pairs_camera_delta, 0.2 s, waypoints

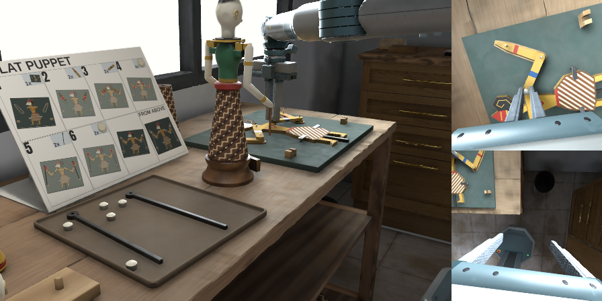R 641 -368 1393, 0 95 31, 64 -24 73, 128. L 143 -104 1362, 0 95 32, 80 19 -57, 15. Base. Camera 365, 0 -95 -31

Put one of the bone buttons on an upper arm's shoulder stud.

R: position x=-2 y=+0 z=+0 rotation rx=+0.0 ry=+0.0 rz=-0.1 | L: position x=+0 y=+13 z=+4 rotation rx=-0.2 ry=-0.5 rz=+0.2 grip=-15 | base forward=+1 left=+0 turn_left=+0.0
